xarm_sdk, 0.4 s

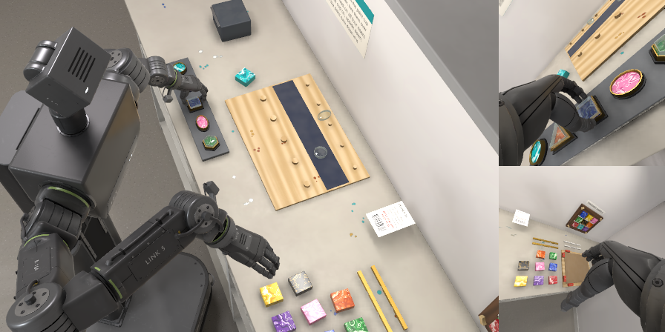R 473 -165 449, 0 0 -100, 100 0 0, 81, tips 13 -10 103, 18 89 104, 3 90 105, -11 90 102, -24 88 86. L 119 483 40, 1 1 -100, -82 -58 -1, 40, tips 13 -13 105, 20 -65 106, 5 -65 106, -8 -34 52, -18 -33 47. Base. Camera 598 -602 1531, -14 51 -85, 97 24 -2
right.set_servo_cartesian([472.9, -165.4, 449.4, -179.9, 0.0, 89.9])
right.set_gripper_position(850)
right.move_thumb(12.6, -10.4, 103.3)
right.move_index(17.7, 89.0, 104.3)
right.move_middle(3.3, 89.6, 105.3)
right.move_ring(-10.5, 89.9, 102.2)
right.move_little(-23.7, 87.8, 85.8)
left.set_servo_cartesian([119.4, 483.4, 40.3, -179.3, 0.3, -54.9])
left.set_gripper_position(420)
left.move_thumb(12.7, -12.8, 104.7)
left.move_index(20.1, -65.2, 105.6)
left.move_middle(5.3, -65.2, 105.8)
left.move_ring(-8.4, -33.7, 51.6)
left.move_little(-17.8, -33.0, 46.8)
base.move(0.0, 0.0, 0.0)

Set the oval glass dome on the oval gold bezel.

right.set_servo_cartesian([472.9, -165.5, 449.4, -179.8, 0.0, 89.9])
left.set_servo_cartesian([125.1, 484.7, 55.1, -179.3, 0.3, -54.9])
left.set_gripper_position(545)
left.move_thumb(12.7, -6.8, 104.7)
left.move_index(20.1, -72.2, 105.6)
left.move_middle(5.3, -72.2, 105.8)
left.move_ring(-8.4, -33.7, 54.7)
left.move_little(-17.8, -33.0, 49.8)
base.move(-0.1, 0.0, 0.0)
